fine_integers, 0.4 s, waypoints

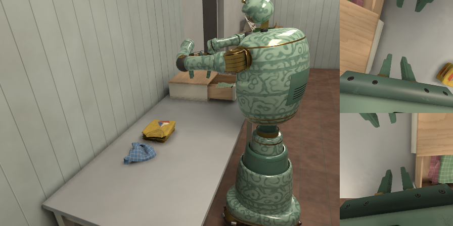R 460 13 1014, 15 12 -98, 60 -80 0, 23. L 552 80 1013, -7 -5 -100, -57 82 -1, 23. Base. Camera -714 1215 1558, 73 -53 -43, -62 -78 -9
45970,1303,101355,-29109,-9608,-2766,2297,55226,8037,101313,9227,-29206,479,2308,0,0,0

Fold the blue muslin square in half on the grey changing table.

45931,1288,101365,-29112,-9609,-2769,2297,55191,8035,101329,9227,-29209,481,2308,-2597,9583,836
